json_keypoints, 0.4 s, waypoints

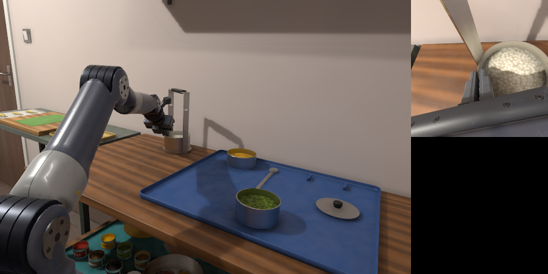R 793 297 73, 71 22 -67, 31 -95 1, 4. Base. Camera -133 -445 401, 83 49 -28, 52 -85 5
{"arm": {"points": [708.3, 270.1, 153.1, 789.6, 308.7, 72.8, 797.1, 285.6, 72.9]}, "base": [0.0, 0.0, 0.000]}

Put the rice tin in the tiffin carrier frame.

{"arm": {"points": [585.8, 244.0, 153.1, 667.8, 280.0, 72.6, 674.0, 261.0, 72.8]}, "base": [0.1, -0.1, 0.000]}
